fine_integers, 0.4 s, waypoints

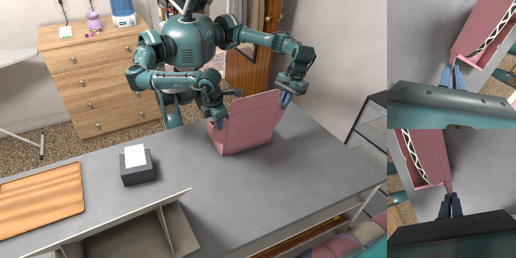R 573 -159 191, -2 21 -98, 99 -9 -4, 5. L 593 128 190, 0 -20 -98, -98 -17 3, 7. Base. Camera 1167 -549 805, -67 33 -66, 46 89 -3
57292,-15905,19066,-22000,-19927,-1862,496,59251,12837,18986,22879,-19189,1937,728,0,0,0

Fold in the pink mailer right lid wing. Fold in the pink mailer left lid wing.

57297,-15901,19077,-21991,-19921,-1881,196,59262,12863,18988,22882,-19183,1943,428,0,1,0
